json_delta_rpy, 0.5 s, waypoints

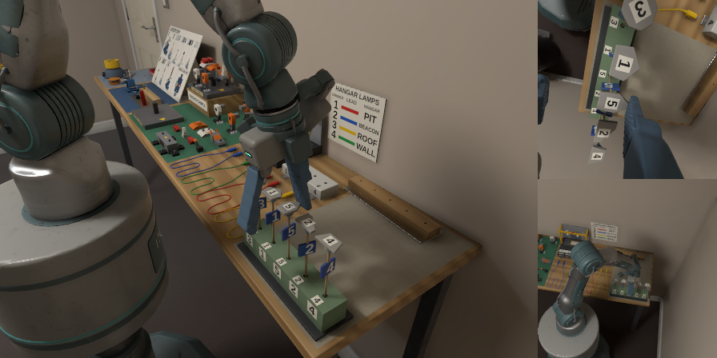R 427 -208 988, 23 -2 -97, 93 29 21, 90. Base. Camera 260 -640 1313, 22 83 -52, 96 -27 -2

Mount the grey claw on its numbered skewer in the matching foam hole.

{"arm": {"position": {"x": -0.3, "y": 0.3, "z": 41.8}, "rotation": {"roll": 0.0, "pitch": -0.1, "yaw": 0.1}}, "base": {"forward": -0.1, "left": 0.0, "turn_left": 0.0}}
